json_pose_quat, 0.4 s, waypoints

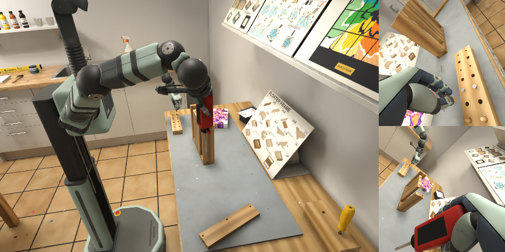R 513 -351 473, 4 14 -99, 34 93 15, 25, tips -17 18 97, 17 51 103, 6 61 105, -12 60 102. L 431 389 111, -1 -1 -100, -54 84 0, 2, tips 13 -33 105, 20 -46 105, 6 -48 105, -8 -34 53. Base. Camera 447 -993 816, 4 85 -53, 99 -8 -7
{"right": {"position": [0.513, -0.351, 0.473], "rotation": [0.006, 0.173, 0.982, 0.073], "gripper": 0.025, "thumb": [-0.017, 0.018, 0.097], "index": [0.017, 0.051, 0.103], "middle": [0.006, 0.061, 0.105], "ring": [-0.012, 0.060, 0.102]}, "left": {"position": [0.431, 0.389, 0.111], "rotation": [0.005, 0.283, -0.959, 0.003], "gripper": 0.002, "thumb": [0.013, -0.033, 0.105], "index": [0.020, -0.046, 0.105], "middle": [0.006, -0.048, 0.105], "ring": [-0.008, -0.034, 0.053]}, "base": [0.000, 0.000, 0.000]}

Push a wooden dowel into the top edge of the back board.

{"right": {"position": [0.512, -0.351, 0.474], "rotation": [0.005, 0.171, 0.982, 0.075], "gripper": 0.010, "thumb": [0.008, 0.064, 0.079], "index": [0.017, 0.030, 0.092], "middle": [0.005, 0.045, 0.099], "ring": [-0.010, 0.051, 0.099]}, "left": {"position": [0.430, 0.389, 0.190], "rotation": [0.003, 0.279, -0.960, 0.003], "gripper": 0.000, "thumb": [0.013, -0.035, 0.104], "index": [0.020, -0.045, 0.105], "middle": [0.006, -0.047, 0.105]}, "base": [0.000, 0.000, -0.001]}
